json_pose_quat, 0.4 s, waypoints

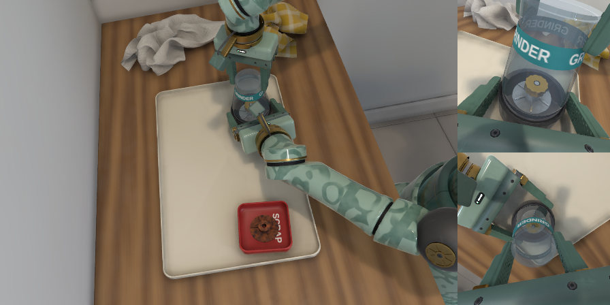R 567 -104 130, 0 -1 -100, 96 -28 0, 57. L 564 -98 35, 35 -86 -38, -93 -38 0, 94. Base. Camera 507 467 766, 12 -52 -84, -99 -7 -9
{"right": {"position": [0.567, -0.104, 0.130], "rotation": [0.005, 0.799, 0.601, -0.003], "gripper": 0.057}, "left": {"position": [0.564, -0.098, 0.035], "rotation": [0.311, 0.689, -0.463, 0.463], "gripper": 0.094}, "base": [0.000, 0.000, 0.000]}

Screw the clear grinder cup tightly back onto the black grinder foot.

{"right": {"position": [0.567, -0.104, 0.121], "rotation": [0.005, 0.800, 0.600, -0.003], "gripper": 0.047}, "left": {"position": [0.563, -0.098, 0.035], "gripper": 0.083}}
